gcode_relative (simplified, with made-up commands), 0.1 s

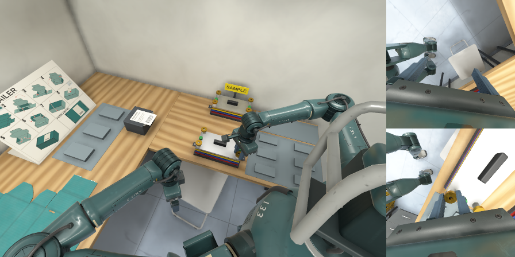R 389 -108 942, 0 1 -100, 100 3 0, 27. L 320 220 998, 0 0 -100, 100 -10 0, 110. Base. Camera 66 263 1654, 58 -26 -77, -39 -92 2

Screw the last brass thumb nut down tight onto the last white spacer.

T1 G91 G1 X0.4 Y0.1 Z-0.2 A0.3 B0.1 C10.9 S37.9
